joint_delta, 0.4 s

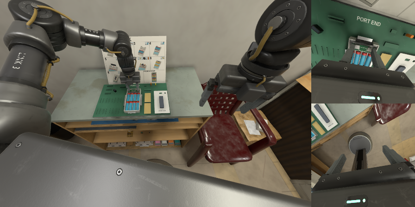R joints 153 21 -118 135 -46 39 -155, 337 -146 1171, 0 0 -100, 0 -100 0, 110. L joints 106 29 -123 95 -64 12 -10, 553 258 931, 0 0 -100, 26 -97 0, 49. Torso joints 744. Base. Camera 121 15 1430, 57 12 -81, 21 -98 0

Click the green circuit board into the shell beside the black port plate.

L491500499498505493499491 B500500500
